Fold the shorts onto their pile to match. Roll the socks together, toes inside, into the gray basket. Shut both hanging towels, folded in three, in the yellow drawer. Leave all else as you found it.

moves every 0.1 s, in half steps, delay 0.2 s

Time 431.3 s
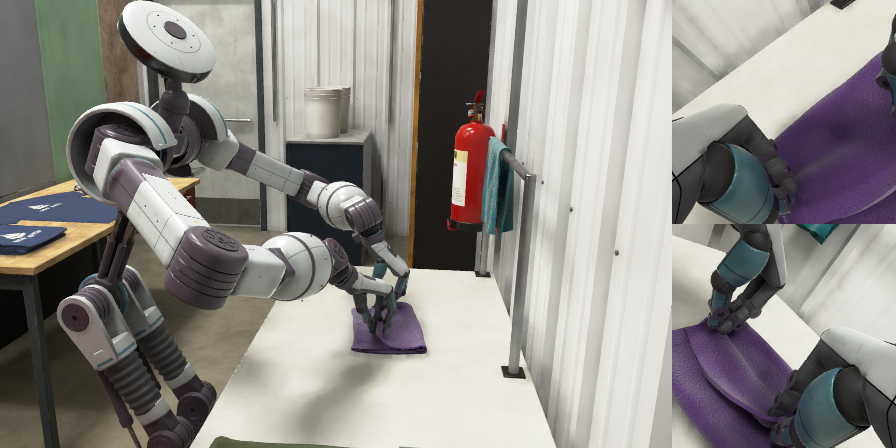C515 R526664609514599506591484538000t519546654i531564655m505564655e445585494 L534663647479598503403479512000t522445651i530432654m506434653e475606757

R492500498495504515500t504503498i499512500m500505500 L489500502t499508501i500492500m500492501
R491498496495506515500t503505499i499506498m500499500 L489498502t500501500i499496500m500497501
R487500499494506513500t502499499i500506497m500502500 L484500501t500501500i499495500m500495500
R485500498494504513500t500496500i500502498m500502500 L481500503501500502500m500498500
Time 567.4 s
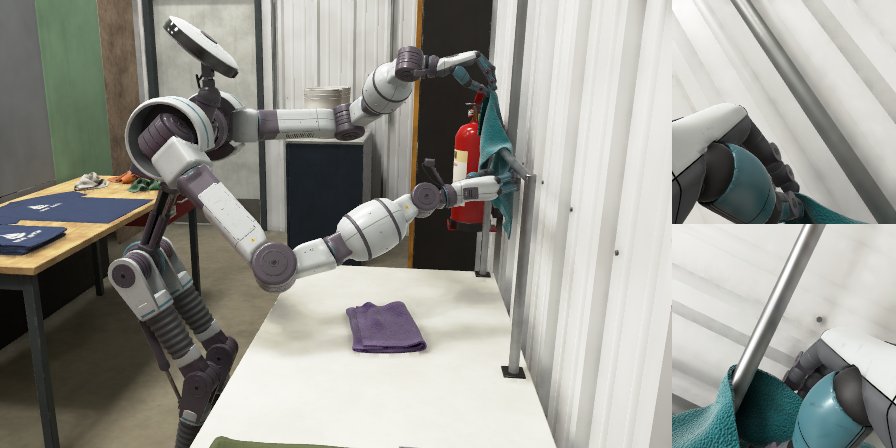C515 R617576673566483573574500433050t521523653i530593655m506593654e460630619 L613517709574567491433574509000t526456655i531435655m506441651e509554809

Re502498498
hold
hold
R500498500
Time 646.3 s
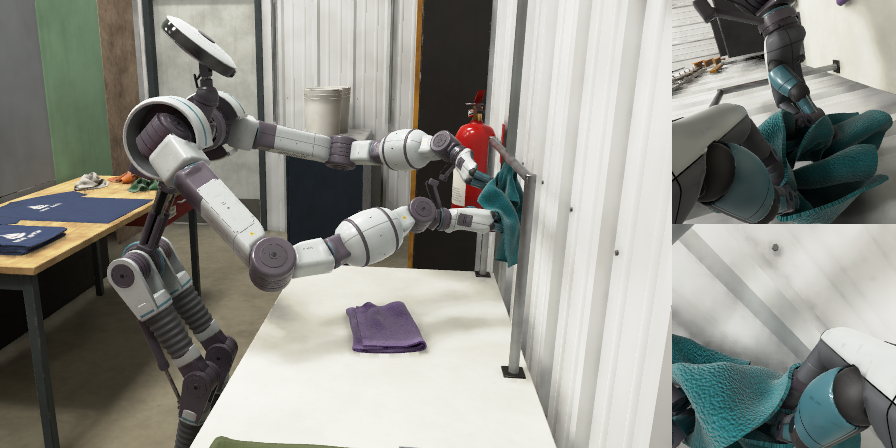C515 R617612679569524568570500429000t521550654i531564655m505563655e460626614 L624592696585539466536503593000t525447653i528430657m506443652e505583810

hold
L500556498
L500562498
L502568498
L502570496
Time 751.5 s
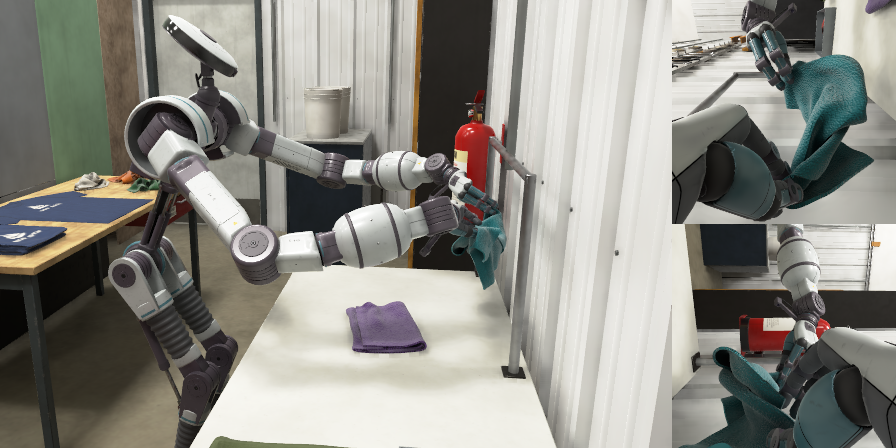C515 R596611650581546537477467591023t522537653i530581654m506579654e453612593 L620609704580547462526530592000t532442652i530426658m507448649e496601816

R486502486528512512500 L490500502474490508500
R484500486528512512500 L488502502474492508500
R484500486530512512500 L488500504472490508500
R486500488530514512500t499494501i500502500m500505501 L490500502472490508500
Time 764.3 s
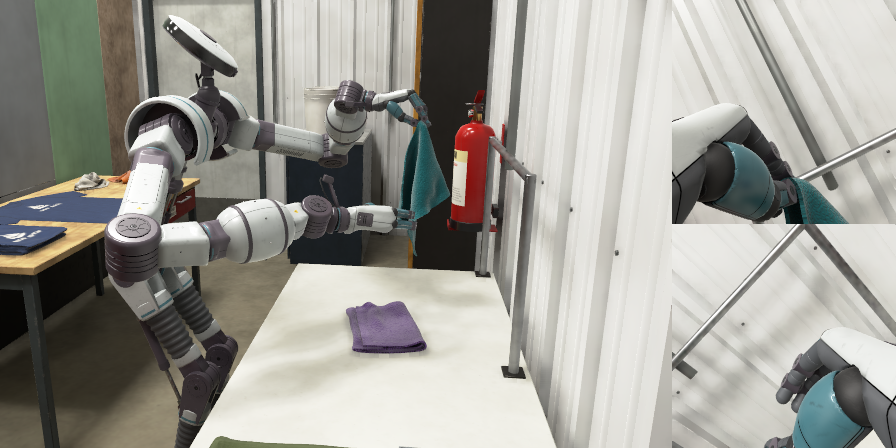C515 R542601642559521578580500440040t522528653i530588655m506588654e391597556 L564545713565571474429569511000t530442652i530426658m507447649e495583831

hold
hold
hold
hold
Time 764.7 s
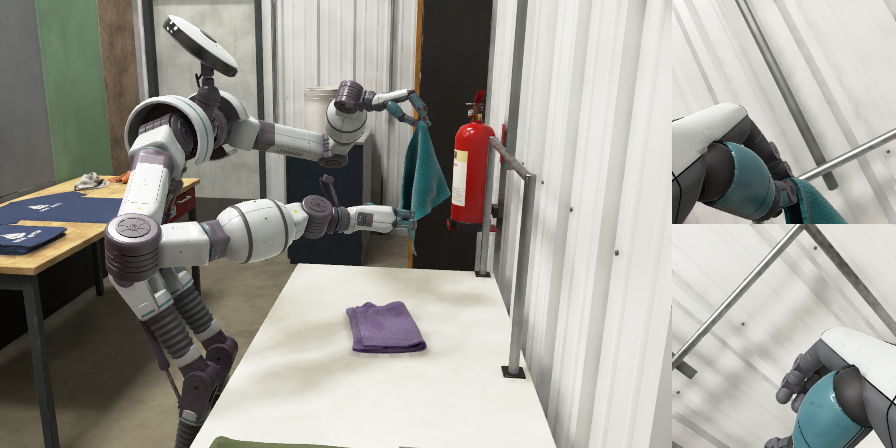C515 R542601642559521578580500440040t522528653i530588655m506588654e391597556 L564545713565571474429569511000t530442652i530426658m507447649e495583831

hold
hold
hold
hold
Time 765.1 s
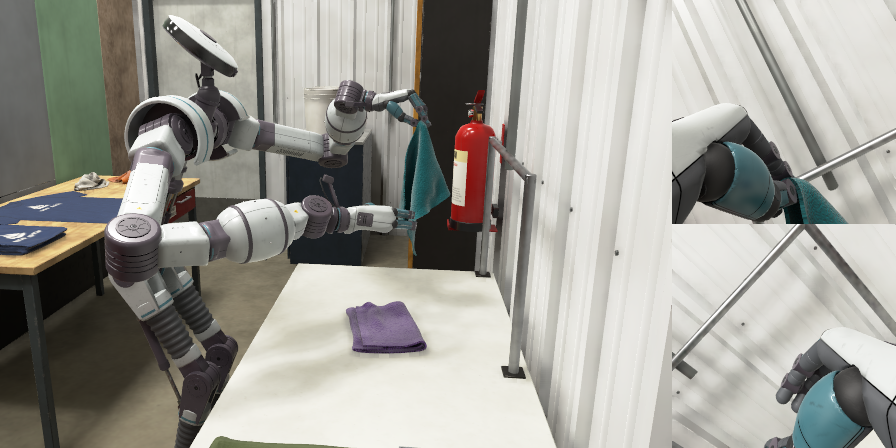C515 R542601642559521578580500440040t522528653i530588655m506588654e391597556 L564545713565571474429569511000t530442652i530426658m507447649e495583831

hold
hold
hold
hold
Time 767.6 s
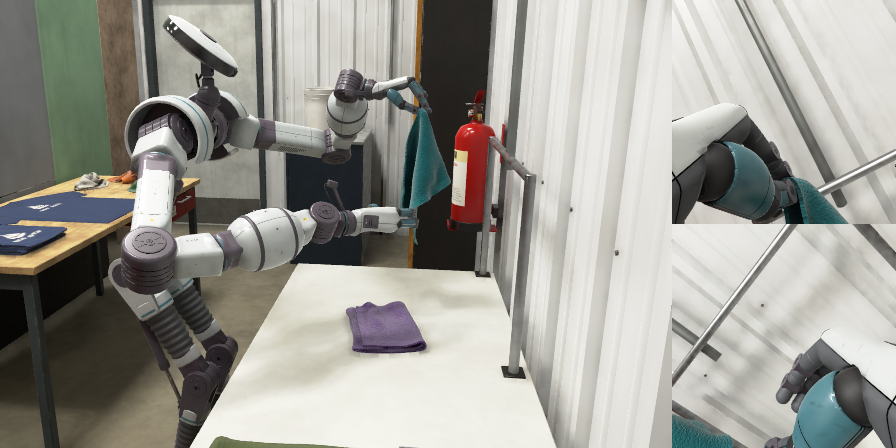C515 R544602656551512585586501449040t522528653i530588655m506588654e398607562 L564535713567570473430571510000t530442652i530426658m507447649e498579829

R505508538506490496500 L500472500
R506504538506492496500 L500470500
R506506536506492498500 L498474498498500498500
R504504532506492498500 L498478500
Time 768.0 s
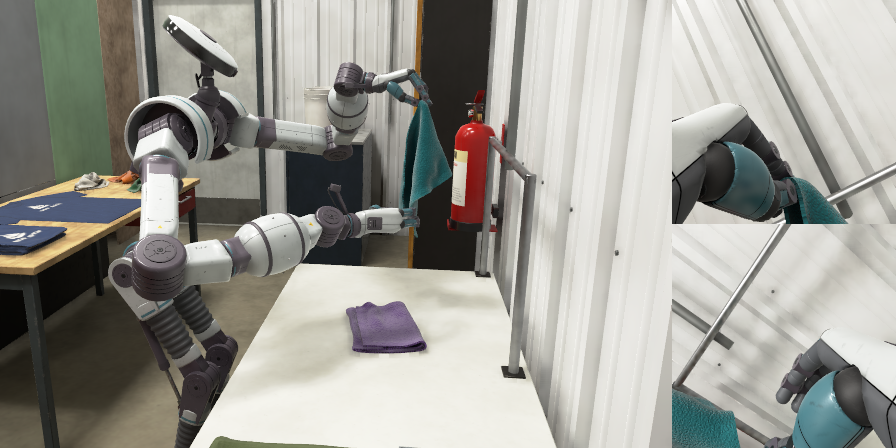C515 R545603664545507589589500454040t522528653i530588655m506588654e402612565 L564529713567569473431572510000t530442652i530426658m507447649e499575828

R504504528504494498500 L498478500
R504504528504494498500 L500480500
R504502526504494498500 L500480500
R504502522504496498500 L502484500500500498500
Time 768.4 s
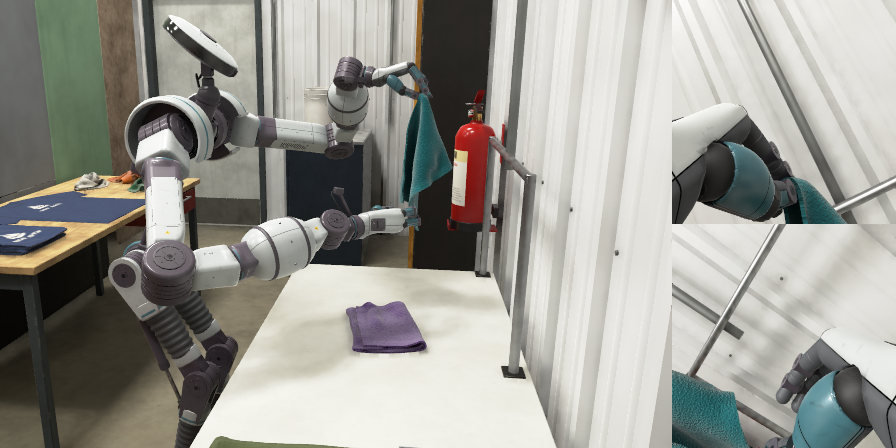C515 R546604671541503591591501459040t522528653i530588655m506588654e406616569 L564524713568568473432572509000t530442652i530426658m507447649e500573827

R504504518502496498500 L500486500
R502502512 L500492500
hold
hold
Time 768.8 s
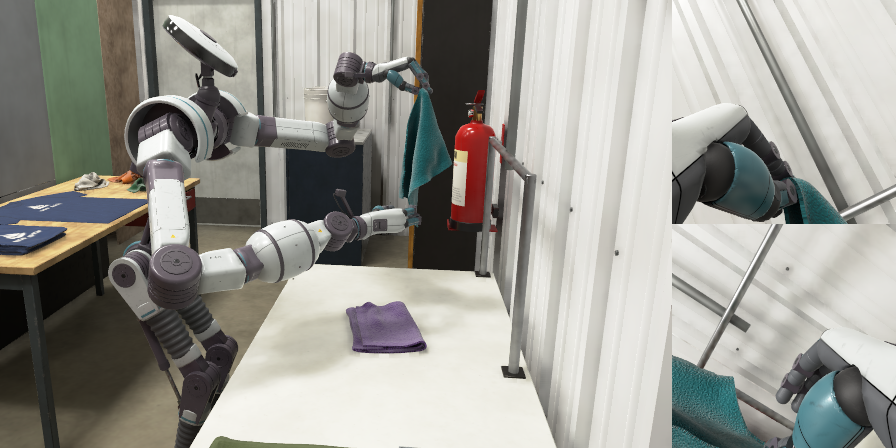C515 R546605676538500593593500462040t522528653i530588655m506588654e408619571 L564521713569567473432573510000t530442652i530426658m507447649e501571826

hold
hold
hold
hold
hold
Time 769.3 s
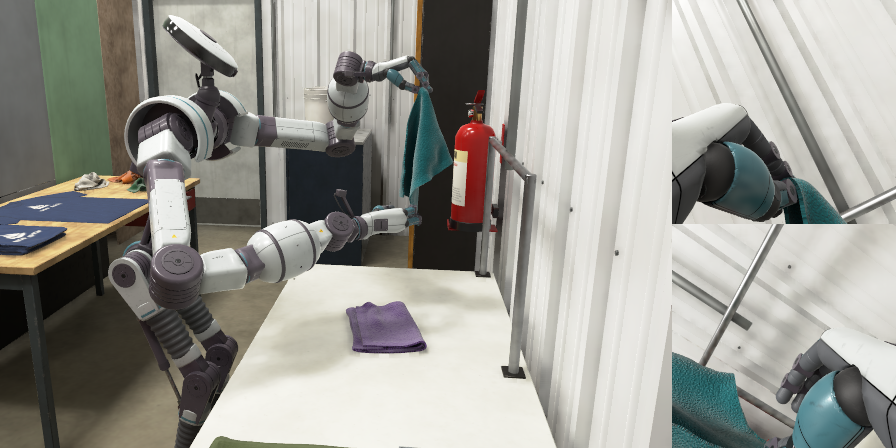C515 R547604676537500593593500463040t522528653i530588655m506588654e409619571 L564521713569567473432573510000t530442652i530426658m507447649e501571826

hold
hold
hold
hold
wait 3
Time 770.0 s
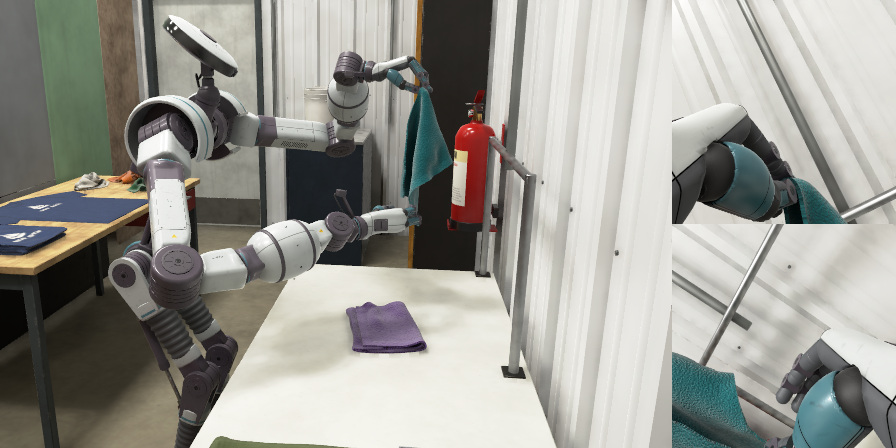C515 R546604676537500593593500463040t522528653i530588655m506588654e409619571 L564521713569567473432573510000t530442652i530426658m507447649e501571826

hold
hold
hold
hold
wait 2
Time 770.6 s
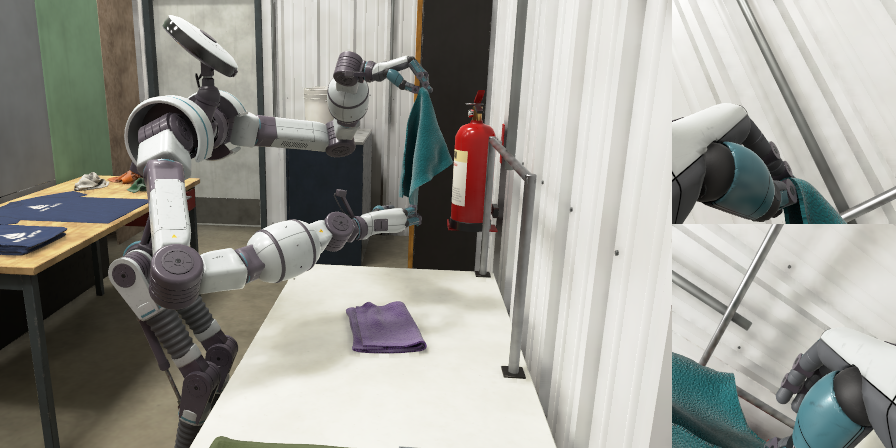C515 R547604676537500593593500463040t522528653i530588655m506588654e409619571 L564521713569567473432573510000t530442652i530426658m507447649e501571826

hold
hold
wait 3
R496496508500498500500t500502500i500498500m500499500
R492490514500496500500t500503499m500499500
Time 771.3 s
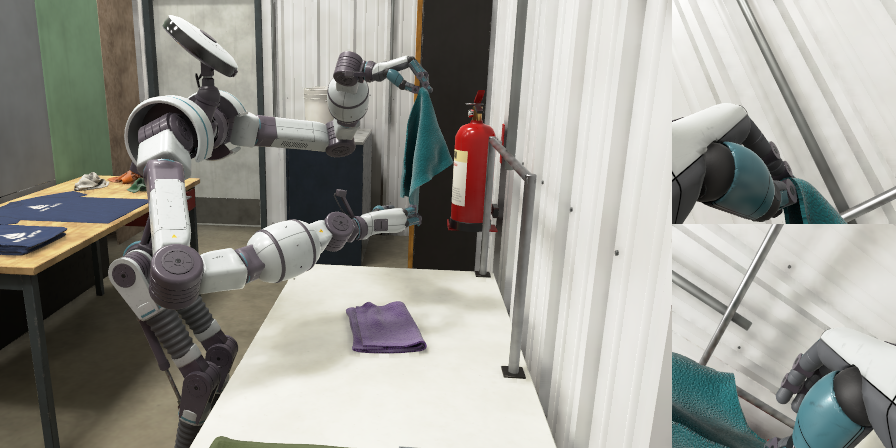C515 R547604676537500593593500463040t522528653i530588655m506588654e409619571 L564521713569567473432573510000t530442652i530426658m507447649e501571826

R492486520500496500500t500507499i500496499
R494486522500494500500t499500500i500499500m500501500
R494484526500494500500t500499500m500499500
R494484526500492500500
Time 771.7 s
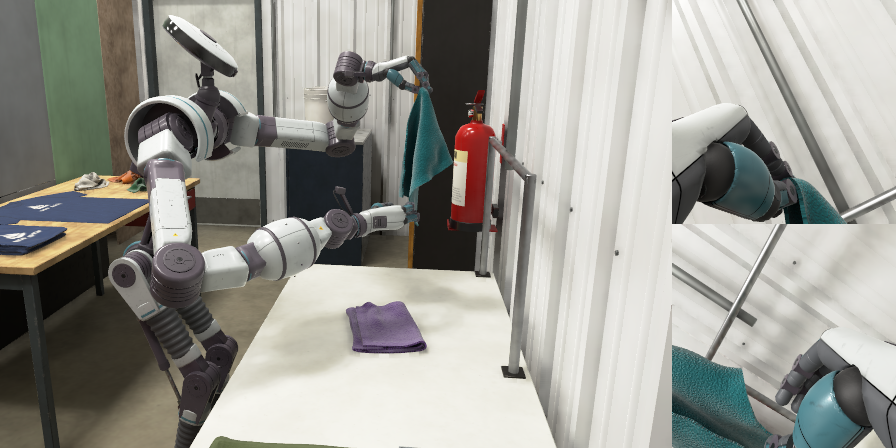C515 R545603679535500594594500465034t522532653i530585654m506588654e410618571 L564521713569567473432573510000t530442652i530426658m507447649e501571826

R496484530500492500500t500499500
R500484532500492500500
R502488536500492500500
R506490538500490500500
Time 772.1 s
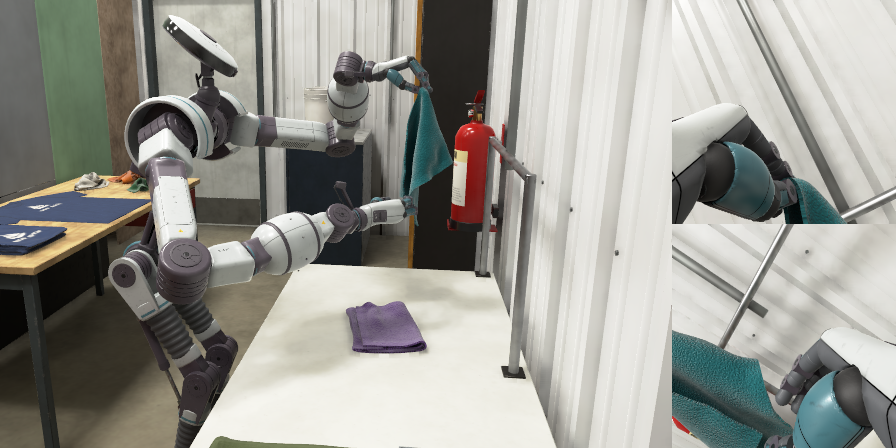C515 R544599685530500595595500470036t521530653i530586655m506587654e414615570 L564521713569567473432573510000t530442652i530426658m507447649e501571826

R512492538500490500500
R520492536500492500500
R522496536500494500500
R520496536500494500500e542490513
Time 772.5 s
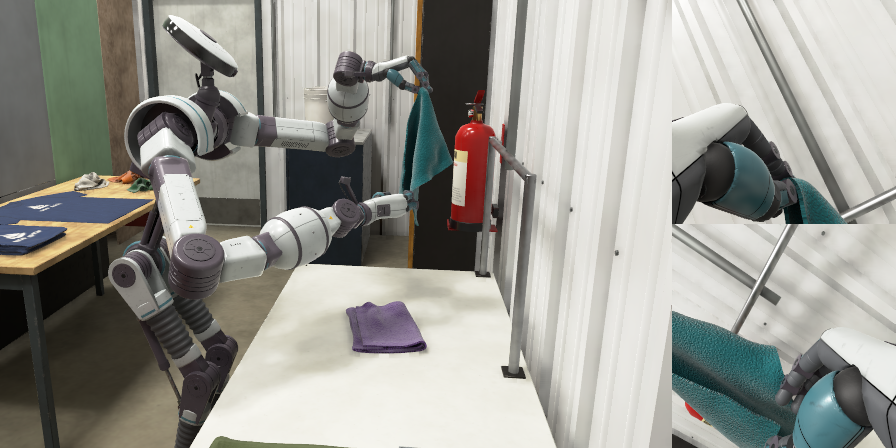C515 R545597693524500597597500476036t521530653i530586655m506587654e421612571 L564520713569567473432573509000t530442652i530426658m507447649e501571826

R514498534e534494512 Le498494506
R508498530
R502498528
R502500526
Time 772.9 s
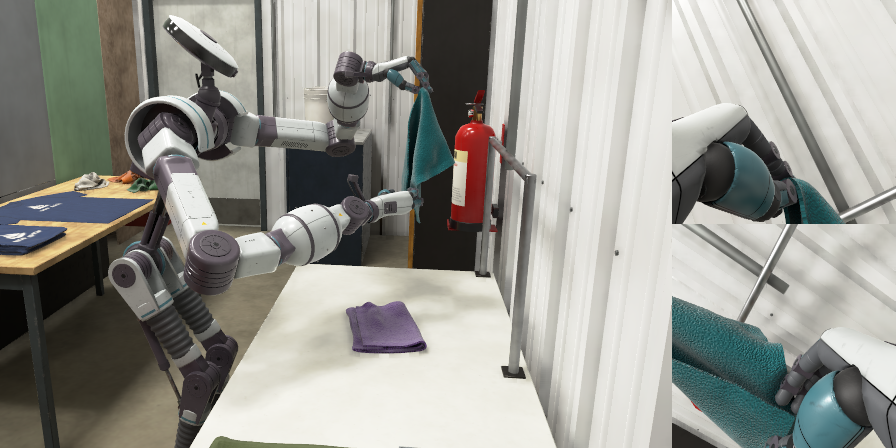C515 R549597700521500598598500479036t521530653i530586655m506587654e429611574 L564521713569567473432573509000t530442652i530426658m507447649e501571826

R502498526
R502500522
R500500514
hold
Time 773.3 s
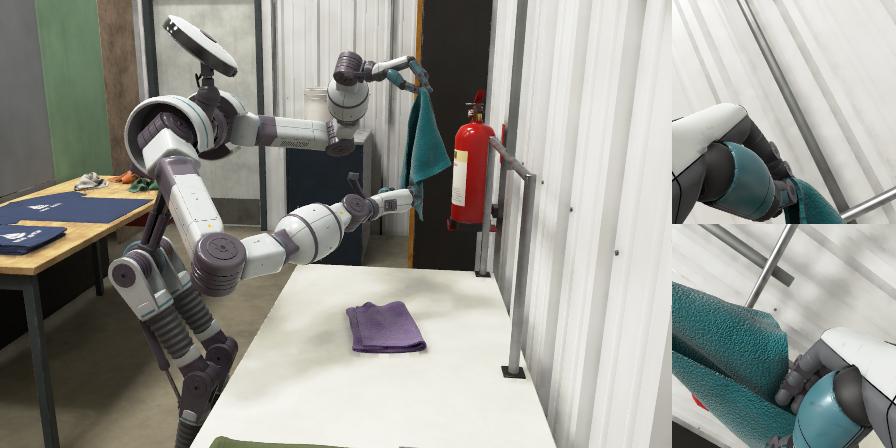C515 R549596706521500598598500479036t521530653i530586655m506587654e432614578 L564521713569567473432573509000t530442652i530426658m507447649e501570826

hold
hold
hold
hold
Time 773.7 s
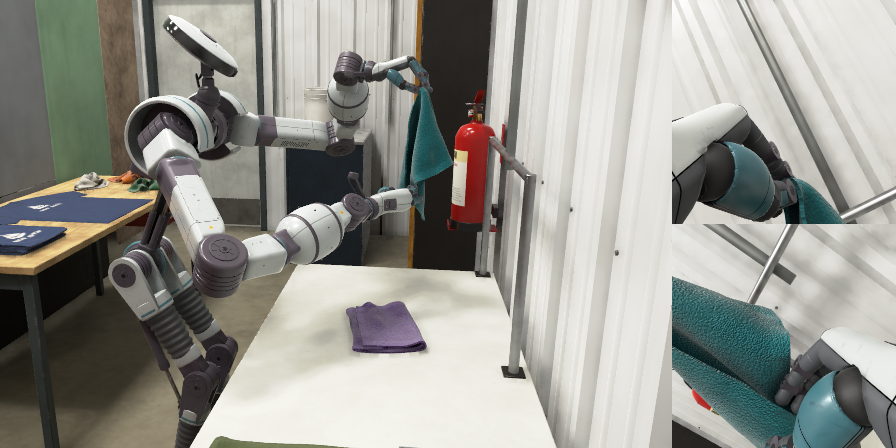C515 R549596707521500598598500479036t521530653i530586655m506587654e433615579 L564520713569567473432573510000t530442652i530426658m507447649e501570826

R502500500
hold
hold
R500502500
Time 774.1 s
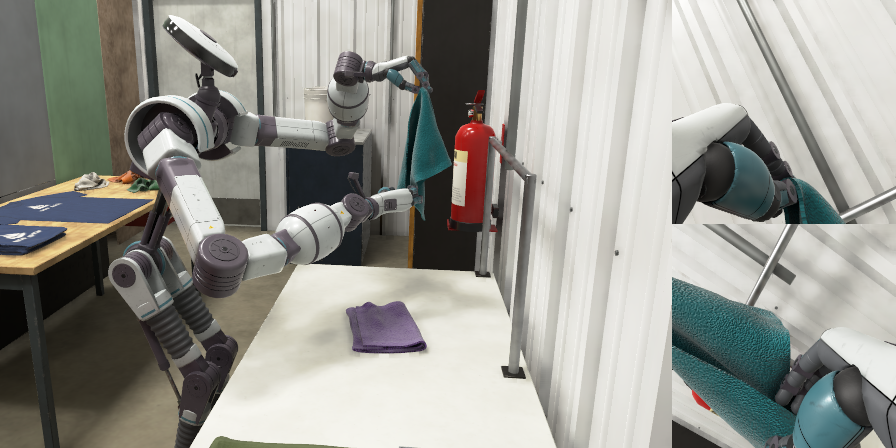C515 R549596707521500598598500479036t521530653i530586655m506587654e433615579 L564521713569567473432573510000t530442652i530426658m507447649e501570826

hold
hold
hold
hold
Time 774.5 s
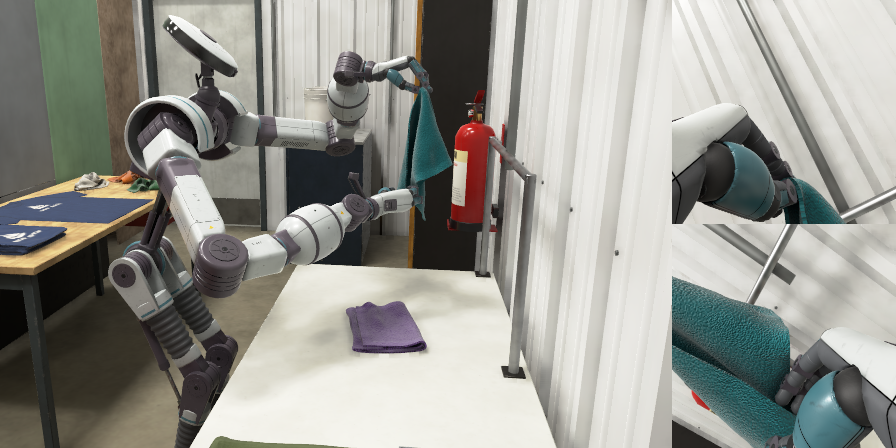C515 R549597707521500598598500479036t521530653i530586655m506587654e433615579 L564521713569567473432573510000t530442652i530426658m507447649e501570826

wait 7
Rt500499500i500501500
R496502490t500495500i500504500m500504500
R492506480500502500500t500493500i500507499m500507500
R490512470i500506500
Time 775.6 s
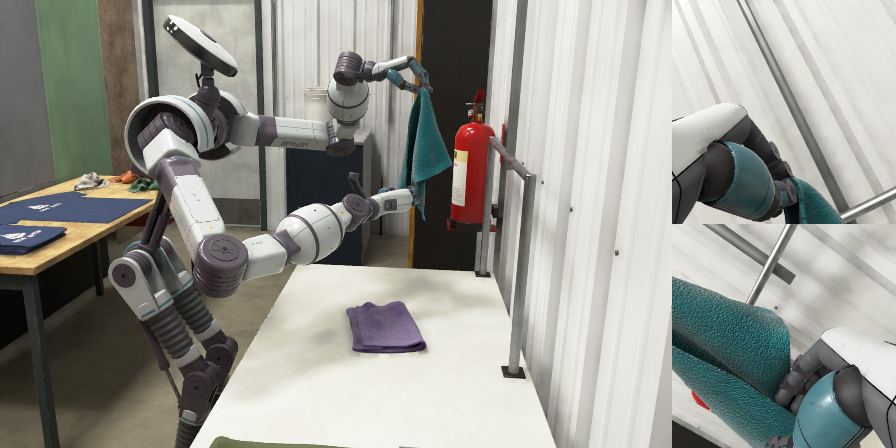C515 R549597707521500598598500479037t521530653i530587655m506587654e433615579 L564521713569567473432573510000t530442652i530426658m507447649e501570826

R490514468500502500500
R492516466500504500500
R492518468500504500500
R494524470500504500500
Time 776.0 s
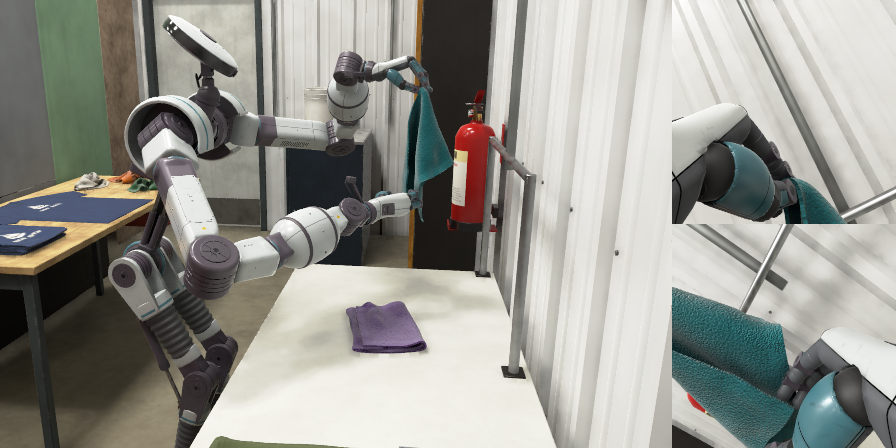C515 R548599701522500597597500478050t521523653i530593655m506593654e428615576 L564521713569567472432573510000t530442652i530426658m507447649e501570826

R496526472500504500500
R498532478500504500500
R500534484
R504536488500502500500
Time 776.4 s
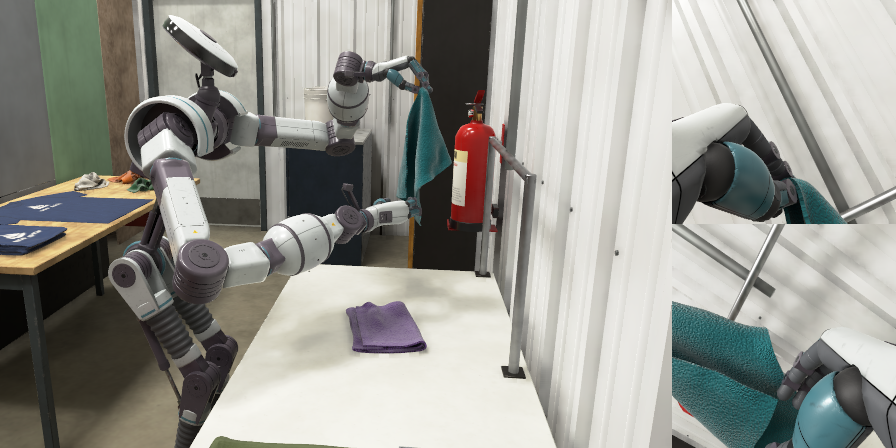C515 R547604695525500597597500475050t521523653i530593655m506594654e422617575 L564521713569567472432573510000t530442652i530426658m507447649e501570826

R508538490500504500500
R512538492
R514538494
R516532496500502500500
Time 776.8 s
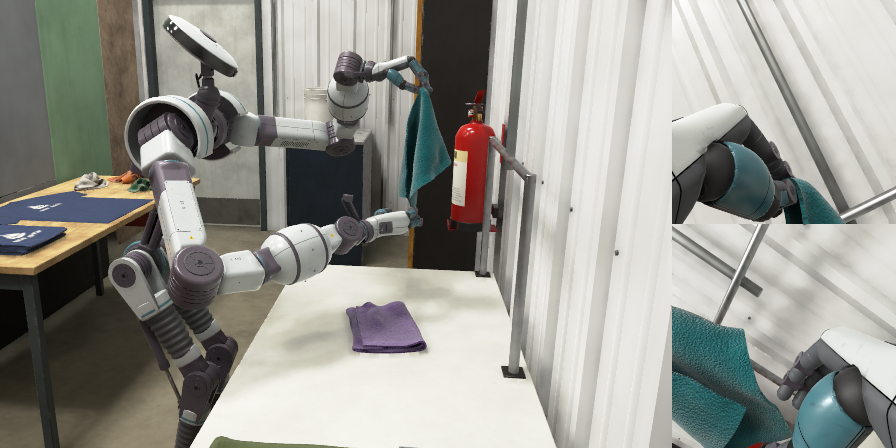C515 R548611692527500596596500473050t521523653i530593655m506594654e419621576 L564521713569567473432573510000t530442652i530426658m507447649e501570826

R516534496
R514530496500502500500
R512528498
R508516500
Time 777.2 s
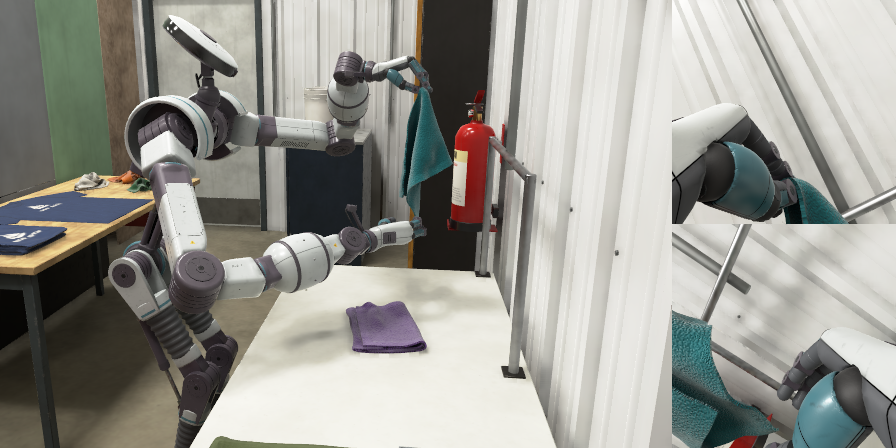C515 R551618691528500596596500472050t521523653i530593655m506594654e418625579 L564521713569567473432573510000t530442652i530426658m507447649e501570826

R504506500500502500500
hold
R498500500
hold
